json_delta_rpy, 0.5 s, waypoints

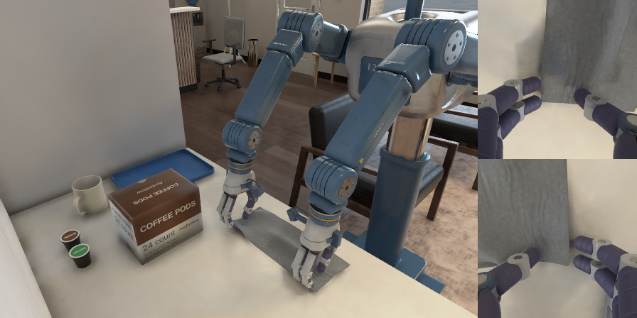R 713 -100 31, 10 1 -100, 100 0 10, 35, tips 0 -27 145, 12 26 146, -12 25 147. L 713 149 31, 6 -1 -100, -100 0 -6, 35, tips 0 26 146, 12 -25 147, -12 -25 147. Camera 1153 421 595, -57 -66 -49, -75 66 -3

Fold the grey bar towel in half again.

{"right": {"position": {"x": -34.8, "y": 0.7, "z": 41.3}, "rotation": {"roll": 2.8, "pitch": 3.4, "yaw": 12.9}, "thumb": {"thumb_x": 0.0, "thumb_y": -0.7, "thumb_z": 0.0}, "index": {"index_x": 0.0, "index_y": 0.7, "index_z": 0.4}, "middle": {"middle_x": 0.0, "middle_y": 0.7, "middle_z": 0.0}}, "left": {"position": {"x": -20.2, "y": -1.1, "z": 41.3}, "rotation": {"roll": 0.7, "pitch": 0.8, "yaw": 5.1}, "grip": 0.28, "thumb": {"thumb_x": 0.0, "thumb_y": 0.7, "thumb_z": 0.0}, "index": {"index_x": 0.0, "index_y": -0.7, "index_z": 0.0}, "middle": {"middle_x": 0.0, "middle_y": 0.1, "middle_z": 0.5}}}
